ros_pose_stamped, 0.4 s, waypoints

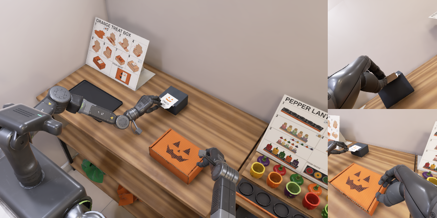R 523 -282 946, -6 58 -81, 99 12 1, 20, tips 15 28 124, 21 63 125, 4 64 125, -13 63 122, -28 66 109. L 703 78 897, 83 -20 -53, -51 13 -85, 0, tips 15 -42 123, 17 -51 126, 4 -52 124, -12 -45 120, -28 -49 110. Base. Camera -78 -559 1958, 53 42 -74, 61 -79 -1
right_pose: {position: {x: 0.5232, y: -0.2818, z: 0.9456}, orientation: {x: -0.629, y: -0.715, z: -0.207, w: 0.223}}
right_gripper: {position: 0.0204}
right_thumb: {thumb_x: 0.0150, thumb_y: 0.0282, thumb_z: 0.1242}
right_index: {index_x: 0.0213, index_y: 0.0631, index_z: 0.1254}
right_middle: {middle_x: 0.0038, middle_y: 0.0641, middle_z: 0.1251}
right_ring: {ring_x: -0.0127, ring_y: 0.0632, ring_z: 0.1219}
right_little: {little_x: -0.0276, little_y: 0.0663, little_z: 0.1094}
left_pose: {position: {x: 0.7031, y: 0.0779, z: 0.8968}, orientation: {x: -0.538, y: 0.688, z: -0.383, w: 0.301}}
left_gripper: {position: 0.0000}
left_thumb: {thumb_x: 0.0153, thumb_y: -0.0417, thumb_z: 0.1233}
left_index: {index_x: 0.0174, index_y: -0.0515, index_z: 0.1256}
left_middle: {middle_x: 0.0041, middle_y: -0.0518, middle_z: 0.1242}
left_ring: {ring_x: -0.0118, ring_y: -0.0454, ring_z: 0.1200}
left_little: {little_x: -0.0277, little_y: -0.0486, little_z: 0.1096}
base: {forward: 0.0000, left: 0.0000, turn_left: 0.000}

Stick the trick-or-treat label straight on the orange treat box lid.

right_pose: {position: {x: 0.5329, y: -0.2766, z: 0.9512}, orientation: {x: -0.531, y: -0.814, z: -0.153, w: 0.181}}
right_gripper: {position: 0.0090}
right_thumb: {thumb_x: 0.0150, thumb_y: 0.0340, thumb_z: 0.1242}
right_index: {index_x: 0.0213, index_y: 0.0587, index_z: 0.1254}
right_middle: {middle_x: 0.0048, middle_y: 0.0584, middle_z: 0.1251}
right_ring: {ring_x: -0.0127, ring_y: 0.0582, ring_z: 0.1219}
right_little: {little_x: -0.0276, little_y: 0.0603, little_z: 0.1094}
left_pose: {position: {x: 0.6733, y: 0.0784, z: 0.9348}, orientation: {x: -0.540, y: 0.689, z: -0.381, w: 0.299}}
left_thumb: {thumb_x: 0.0169, thumb_y: -0.0600, thumb_z: 0.1156}
left_index: {index_x: 0.0195, index_y: -0.0373, index_z: 0.1199}
left_middle: {middle_x: 0.0043, middle_y: -0.0483, middle_z: 0.1226}
left_ring: {ring_x: -0.0116, ring_y: -0.0455, ring_z: 0.1203}
